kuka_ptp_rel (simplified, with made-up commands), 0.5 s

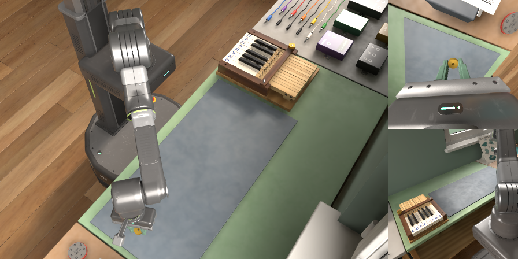R joints 43 63 43 0 73 23, 528 -517 112, 1 0 -100, -91 -41 0, 23. Torso joints 405. Base. Camera 918 -766 1258, -33 45 -83, 81 59 -1

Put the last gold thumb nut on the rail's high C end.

PTP_REL {A1 -6.50, A2 -9.20, A3 17.75, A4 0.01, A5 -8.69, A6 -23.81}
GRIP(0.3)
